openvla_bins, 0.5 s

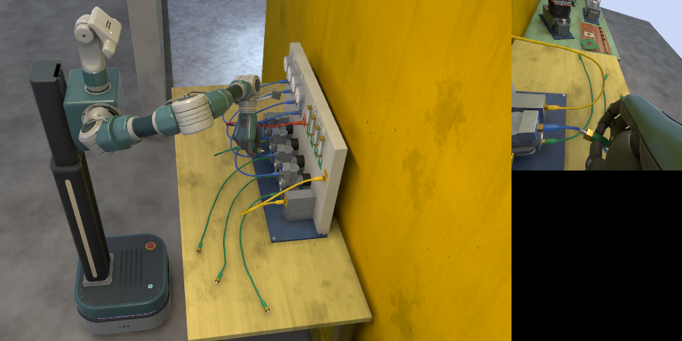R 2 -61 1661, 25 72 65, -31 69 -65, 0, tips 18 37 105, 19 58 107, 6 45 63, -10 42 56, -22 42 51. Base. Camera 1295, 5 -73 -68

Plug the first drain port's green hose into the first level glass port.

191 97 151 136 74 73 1 128 128 128 128 128 128 128 128 128 128 128 128 128 128 128 128 128 128
